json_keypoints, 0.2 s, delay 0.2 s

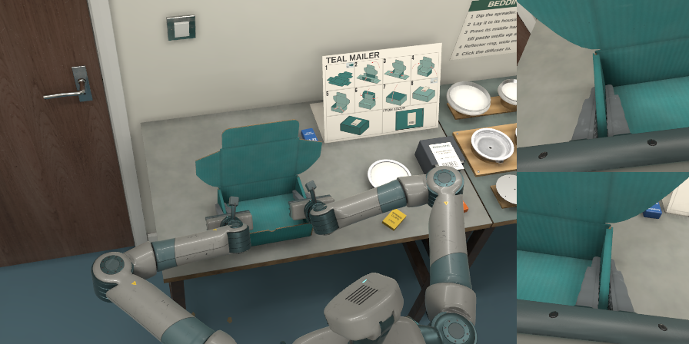R 685 -65 30, 80 0 -60, 0 -100 0, 10. L 678 184 33, 81 1 -59, 0 -100 0, 10. Base. Camera -414 402 1623, 60 -18 -78, -23 -97 5
{"right": {"points": [589.6, -65.6, 102.9, 685.1, -50.3, 30.4, 685.3, -80.2, 30.4]}, "left": {"points": [580.9, 183.3, 103.3, 678.1, 169.1, 32.6, 677.9, 199.0, 32.8]}, "base": [0.0, 0.0, 0.000]}

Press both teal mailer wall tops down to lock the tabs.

{"right": {"points": [589.4, -66.2, 101.2, 683.1, -51.8, 26.3, 683.2, -79.8, 26.4]}, "left": {"points": [581.1, 183.0, 100.4, 675.1, 169.7, 25.8, 675.0, 197.6, 25.9]}, "base": [1.0, 0.1, 0.000]}
